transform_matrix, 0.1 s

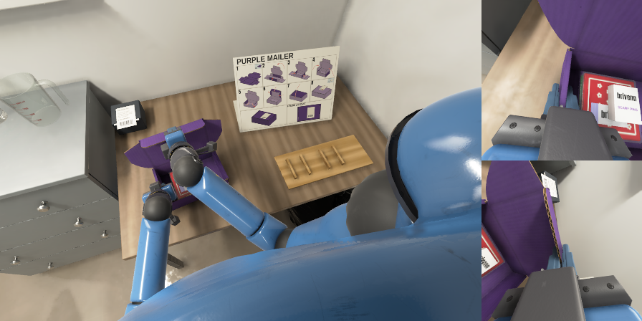R 582 -22 1011, 91 0 -41, 41 0 91, 6. L 519 93 816, 67 0 -74, 1 -100 0, 13. Base. Camera 90 -28 1599, 46 -21 -86, -42 -91 0
right matrix: -0.003 0.408 0.913 0.582 1.000 -0.002 0.004 -0.022 0.004 0.913 -0.408 1.011; gripper: 0.006
left matrix: 0.743 0.005 0.669 0.519 0.004 -1.000 0.004 0.093 0.669 -0.001 -0.743 0.816; gripper: 0.013
base: 0.000 0.000 0.000

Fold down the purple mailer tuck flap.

right matrix: -0.004 0.186 0.983 0.582 1.000 0.001 0.004 -0.023 0.000 0.983 -0.186 1.003; gripper: 0.000
left matrix: 0.739 0.005 0.674 0.519 0.004 -1.000 0.003 0.094 0.674 0.000 -0.739 0.815; gripper: 0.010
